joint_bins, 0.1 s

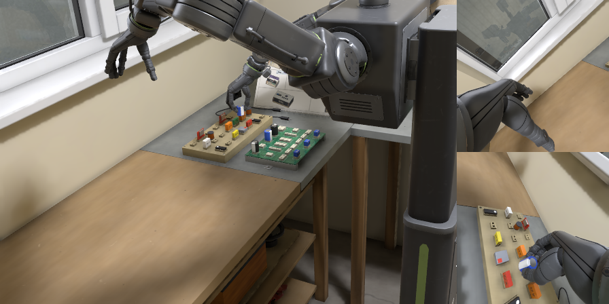R joints 81 55 -108 78 105 -29 -24, 585 -304 101, -1 -2 -100, 80 60 -2, 17, tips 13 23 104, 20 53 105, 5 53 105, -8 34 48, -18 34 44. L joints -21 127 33 115 95 -55 51, 502 266 416, 0 0 -100, -100 0 0, 81, tips 13 10 103, 18 -89 104, 3 -90 105, -11 -90 102, -24 -88 86. Torso joints 790. Base. Camera -308 1170 796, 49 -75 -44, -86 -51 -9

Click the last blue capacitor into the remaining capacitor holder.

123 126 137 125 137 109 96 8 128 128 128 128 128 128 128 128 128 128 128 128 128 128 128 128 128 128 128 128 128 128 255 128 128 128 128 128 128 128 128 128 128 128 128 128 128 128 128 128 128 128
